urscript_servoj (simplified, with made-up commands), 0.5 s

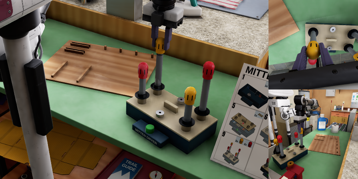R joints -24 109 77 110 67 95 -85, 597 -252 241, 0 0 -100, -7 -100 0, 30. Torso joints 613. Base. Camera -363 -627 768, 75 36 -56, 45 -90 2
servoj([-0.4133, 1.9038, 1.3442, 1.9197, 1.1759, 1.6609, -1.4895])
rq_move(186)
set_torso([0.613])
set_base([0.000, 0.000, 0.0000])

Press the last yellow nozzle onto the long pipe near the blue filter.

servoj([-0.4129, 1.8662, 1.3829, 1.9478, 1.2203, 1.6341, -1.5003])
rq_move(255)
set_torso([0.612])
set_base([0.000, 0.000, 0.0001])
